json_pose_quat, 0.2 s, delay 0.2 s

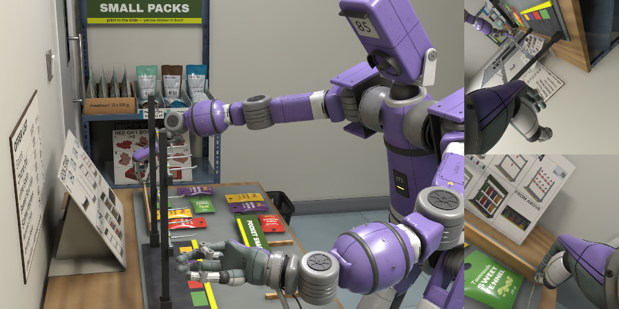R 540 -659 60, 4 -1 -100, 96 -26 4, 0, tips 15 36 124, 16 57 126, 7 44 70, -10 40 62. L 766 267 251, 99 -11 11, 10 99 11, 40, tips 15 -19 125, 24 -74 125, 7 -74 125, -10 -40 66. Base. Camera 1111 1102 757, -43 -85 -31, -89 45 2
{"right": {"position": [0.540, -0.659, 0.060], "rotation": [0.018, 0.795, 0.606, 0.013], "gripper": 0.000, "thumb": [0.015, 0.036, 0.124], "index": [0.016, 0.057, 0.126], "middle": [0.007, 0.044, 0.070], "ring": [-0.010, 0.040, 0.062]}, "left": {"position": [0.766, 0.267, 0.251], "rotation": [0.746, 0.072, 0.662, -0.001], "gripper": 0.040, "thumb": [0.015, -0.019, 0.125], "index": [0.024, -0.074, 0.125], "middle": [0.007, -0.074, 0.125], "ring": [-0.010, -0.040, 0.066]}, "base": [0.000, 0.000, 0.000]}

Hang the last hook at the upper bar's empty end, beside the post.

{"right": {"position": [0.540, -0.661, 0.072], "thumb": [0.016, 0.047, 0.121], "index": [0.018, 0.044, 0.121], "middle": [0.007, 0.044, 0.065], "ring": [-0.010, 0.041, 0.057]}, "left": {"position": [0.766, 0.267, 0.252], "thumb": [0.014, -0.019, 0.124]}}
